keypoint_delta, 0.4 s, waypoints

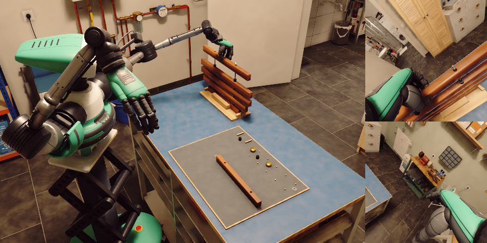R -136 502 724, 0 100 0, 70 0 -71, 96, tips 15 -12 123, 21 106 124, 4 106 125, -13 107 122, -28 104 102. L 195 810 1680, 0 100 -2, -91 -1 -42, 17, tips 15 -29 125, 21 -61 126, 3 -62 125, -13 -60 122, -28 -59 109. Base. Camera 1096, -3 58 81, 100 5 0

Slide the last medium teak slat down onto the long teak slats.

R500500500499499501499500501 L501542499511500508485500496t501481495i499512496m500501500r500502500l500501500 B500500500
